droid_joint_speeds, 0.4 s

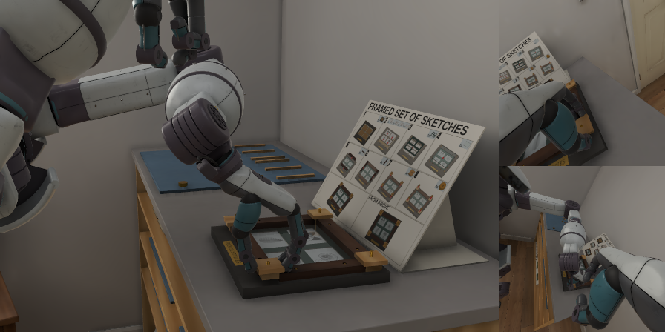R joints 141 97 -44 119 132 -104 -3, 342 -444 384, 0 0 -100, 71 71 0, 16, tips 24 32 133, 26 84 135, 8 55 93. L joints 139 -8 -93 107 65 -92 106, 526 -342 54, 0 0 -100, -99 17 0, 39, tips 22 -28 153, 30 -87 154, 6 -88 154. Torso joints 277. Base. Camera 167 -1109 427, 38 89 -24, 92 -39 0

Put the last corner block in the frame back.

[0.00, 0.00, 0.00, 0.00, 0.00, 0.00, 0.00, 0.86, 0.000, 0.000, 0.000, 0.000, 0.000, 0.000, 0.000, 0.000, 0.000, 0.00, 0.00, 0.00, 0.00, 0.00, 0.00, 0.00, 0.65, -0.002, 0.033, 0.006, 0.000, -0.024, 0.005, 0.000, -0.013, 0.003, 0.000, 0.000, 0.000, 0.000]
